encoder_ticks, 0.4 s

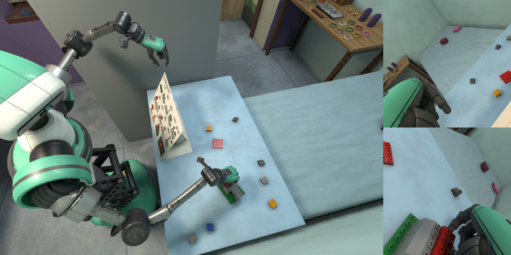R joints 39 40 -20 79 34 -61 -1, 628 -391 795, 4 -20 -98, 99 12 1, 38, tips 15 11 124, 14 84 125, 7 45 63, -10 43 56, -22 42 50. L joints 111 52 -74 99 87 -74 20, 559 146 1151, 11 -4 -99, -86 50 -11, 14, tips 15 -27 124, 15 -67 125, 7 -43 74, -10 -40 66, -21 -39 60. Torso joints 225. Base. Camera 371 -541 1697, 23 48 -85, 88 -46 -3
2490,2507,1820,2947,2432,1352,2040,38,15,11,124,14,84,125,7,45,63,-10,43,56,-22,42,50,3307,2637,1211,3180,3033,1211,2277,14,15,-27,124,15,-67,125,7,-43,74,-10,-40,66,-21,-39,60,225,0,0,2048

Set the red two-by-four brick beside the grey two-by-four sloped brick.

2497,2504,1816,2935,2438,1349,2028,23,17,35,121,17,59,122,7,44,63,-10,43,56,-22,42,50,3307,2637,1211,3180,3033,1211,2277,14,15,-26,124,15,-67,125,6,-44,74,-10,-41,65,-21,-39,59,225,0,0,2048
